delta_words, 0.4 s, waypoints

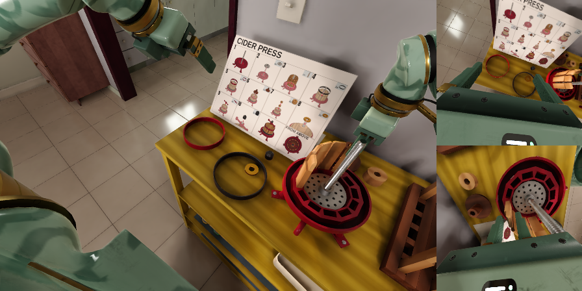R 313 356 301, 0 100 1, -68 0 -73, 26. L -66 200 416, 36 77 52, 83 0 -56, 110. Base. Camera 1331, 0 75 66, 100 0 0

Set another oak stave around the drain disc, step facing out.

R up 31 near 1 ccw 4 B500500500
